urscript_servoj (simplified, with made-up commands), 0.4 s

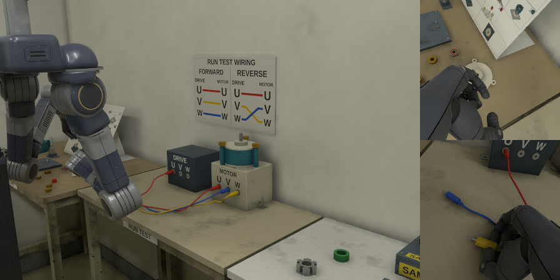R joints -6 17 -77 90 -26 -81 113, 335 137 759, 14 40 -90, 95 -32 0, 0, tips 18 35 105, 19 56 106, 7 43 71, -10 40 63, -21 39 57. L joints 81 19 -41 126 19 -104 71, 388 398 948, 51 -38 -77, -17 -92 35, 13, tips 17 -27 106, 17 -67 108, 6 -44 74, -10 -40 66, -21 -39 60. Torso joints 571. Base. Camera -358 -1161 1299, 65 72 -22, 74 -68 -3
right: servoj([-0.0983, 0.2946, -1.3522, 1.5684, -0.4512, -1.4062, 1.9738])
right: rq_move(255)
right: set_thumb([0.018, 0.035, 0.105])
right: set_index([0.019, 0.056, 0.106])
right: set_middle([0.007, 0.043, 0.071])
right: set_ring([-0.010, 0.040, 0.063])
right: set_little([-0.021, 0.039, 0.057])
left: servoj([1.4067, 0.3321, -0.7240, 2.1926, 0.3332, -1.8111, 1.2330])
left: rq_move(220)
left: set_thumb([0.017, -0.027, 0.106])
left: set_index([0.017, -0.067, 0.108])
left: set_middle([0.006, -0.044, 0.074])
left: set_ring([-0.010, -0.040, 0.066])
left: set_little([-0.021, -0.039, 0.060])
set_torso([0.571])
set_base([0.000, 0.000, 0.0000])

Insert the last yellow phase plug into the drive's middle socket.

right: servoj([-0.1204, 0.3097, -1.3299, 1.6321, -0.4344, -1.4723, 1.9418])
right: set_thumb([0.019, 0.044, 0.101])
right: set_index([0.020, 0.046, 0.102])
right: set_middle([0.007, 0.043, 0.066])
right: set_ring([-0.010, 0.040, 0.058])
right: set_little([-0.021, 0.039, 0.054])
left: rq_move(221)
left: set_index([0.017, -0.068, 0.108])
left: set_middle([0.006, -0.043, 0.074])
set_base([0.000, 0.000, -0.0001])
